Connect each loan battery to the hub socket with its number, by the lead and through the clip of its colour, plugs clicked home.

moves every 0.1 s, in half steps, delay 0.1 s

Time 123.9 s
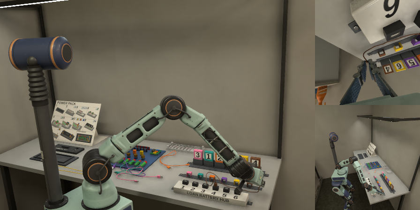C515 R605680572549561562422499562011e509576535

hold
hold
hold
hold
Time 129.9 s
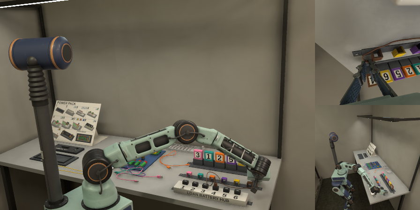C515 R607689598512563577401500516011e521608539

R471500539502466501500
R460502539500464500500
R453502536500470500500
R448498532502476501500
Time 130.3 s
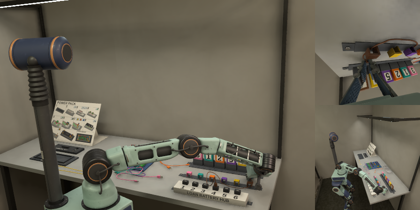C515 R600689606493563577400500490011e522621540

R447498528502482501500
R449500525500486500500
R467500516500490500500
R490502505500496500510
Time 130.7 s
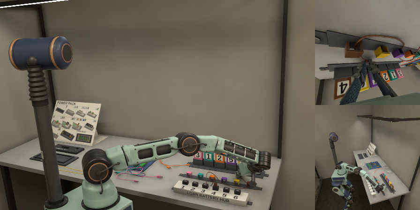C515 R589689612483562576402500478011e520615544

R500502500500500500509
R500500500
hold
hold
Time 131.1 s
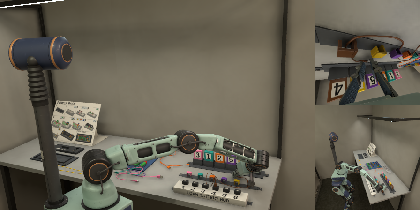C515 R589689612482562576403500478020e520615544

R500490500
R500476500500498500500
R494458500497494497500
R487452502491486495500
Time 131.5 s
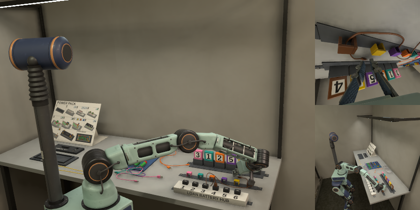C515 R589686612482563576403500476020e520612544

R469452508481472489500
R455462509470458482500
R446464514465448480500
R440468514460442479494
